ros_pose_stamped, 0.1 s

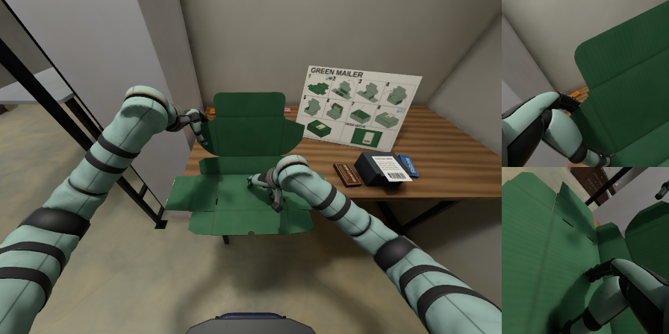R 526 -37 795, 12 -10 -99, 59 80 -1, 81, tips 13 -10 103, 18 89 104, 4 88 106. L 630 136 966, 15 -37 -92, -99 -6 -14, 66, tips 13 0 104, 18 -78 105, 3 -79 105. Base. Head 0 34. Camera 200 0 1278, 68 0 -74, 0 -100 0
right_pose: {position: {x: 0.5262, y: -0.0365, z: 0.7952}, orientation: {x: 0.312, y: 0.947, z: -0.031, w: 0.071}}
right_gripper: {position: 0.0806}
right_thumb: {thumb_x: 0.0129, thumb_y: -0.0102, thumb_z: 0.1029}
right_index: {index_x: 0.0181, index_y: 0.0892, index_z: 0.1042}
right_middle: {middle_x: 0.0041, middle_y: 0.0877, middle_z: 0.1060}
left_pose: {position: {x: 0.6299, y: 0.1356, z: 0.9657}, orientation: {x: 0.703, y: -0.682, z: 0.186, w: 0.081}}
left_gripper: {position: 0.0662}
left_thumb: {thumb_x: 0.0129, thumb_y: 0.0003, thumb_z: 0.1043}
left_index: {index_x: 0.0178, index_y: -0.0782, index_z: 0.1055}
left_middle: {middle_x: 0.0033, middle_y: -0.0787, middle_z: 0.1052}
base: {forward: 0.0000, left: 0.0000, turn_left: 0.000}
head: {pan: -0.002, tilt: 0.595}

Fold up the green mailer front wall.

right_pose: {position: {x: 0.5304, y: -0.0398, z: 0.7888}, orientation: {x: 0.256, y: 0.959, z: -0.043, w: 0.116}}
right_thumb: {thumb_x: 0.0130, thumb_y: -0.0098, thumb_z: 0.1034}
right_index: {index_x: 0.0181, index_y: 0.0893, index_z: 0.1044}
right_middle: {middle_x: 0.0043, middle_y: 0.0937, middle_z: 0.1059}
left_pose: {position: {x: 0.5979, y: 0.1371, z: 0.9717}, orientation: {x: 0.695, y: -0.677, z: 0.203, w: 0.133}}
left_gripper: {position: 0.0659}
left_thumb: {thumb_x: 0.0130, thumb_y: 0.0003, thumb_z: 0.1044}
left_index: {index_x: 0.0176, index_y: -0.0768, index_z: 0.1057}
left_middle: {middle_x: 0.0034, middle_y: -0.0782, middle_z: 0.1052}
